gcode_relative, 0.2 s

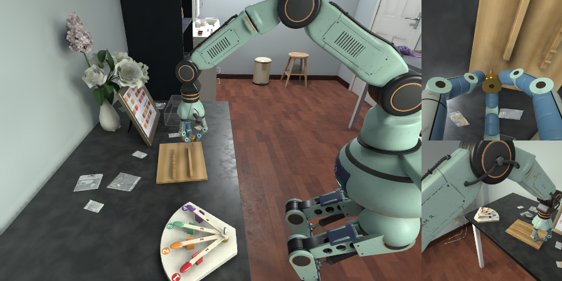R 573 15 786, 0 -1 -100, 100 5 0, 21, tips 0 -19 147, 16 9 147, -15 9 146. Base. Camera 348 760 1256, 17 -83 -53, -98 -21 1

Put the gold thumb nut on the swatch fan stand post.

G91 G1 X-0.1 Y0.0 Z6.0 A0.0 B0.0 C0.0 S6.1
